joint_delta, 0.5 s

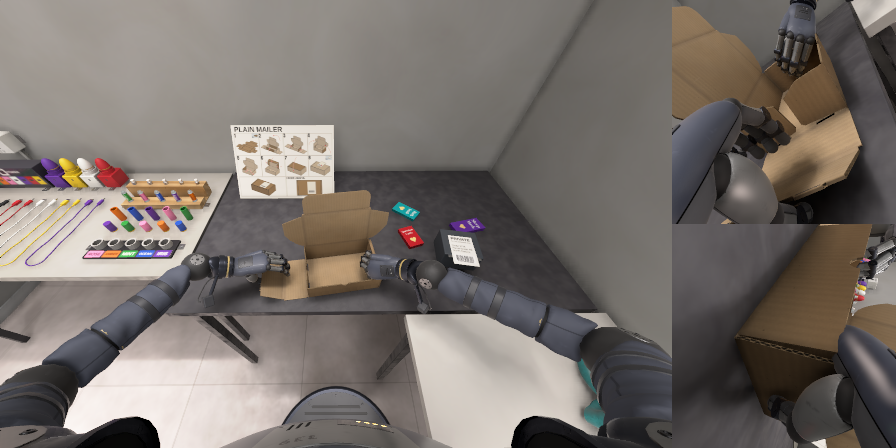R joints 33 47 -67 99 54 -18 -71, 531 -123 29, 77 7 -64, -15 99 -7, 4, tips 16 39 122, 19 58 125, 3 58 124, -13 57 121, -27 56 108. L joints 18 47 -37 85 117 -51 -86, 476 188 34, 13 -44 -89, -25 85 -46, 59, tips 15 -10 124, 21 -83 125, 4 -84 125, -12 -84 121, -27 -86 110. Torso joints 812. Base. Head 0 48. Camera 126 2 672, 67 0 -74, 0 -100 0

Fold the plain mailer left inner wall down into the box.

R487497497482484531484496t504526487i500483493m501494497r500498499l500499500 L541498470572479544592499t501499500i500500500m500501500r500500500 T499 B500500500
